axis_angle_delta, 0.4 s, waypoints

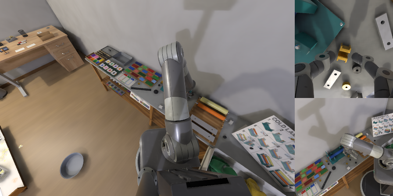R 485 -206 34, 0 1 -100, -99 15 0, 33, tips 0 -30 176, 30 125 157, 0 27 178, -30 124 157. Base. Camera 9 151 897, 54 -4 -84, -8 -100 0

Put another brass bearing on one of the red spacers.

position: 0.0 0.0 -1.4; rotation: -0.49 -0.87 -0.01 0.2; gripper: 3.4; thumb: 0.0 0.0 0.0; index: 0.0 0.0 0.0; middle: 0.0 0.1 0.0; ring: 0.0 -0.1 0.0
base: 0.0 0.0 0.0
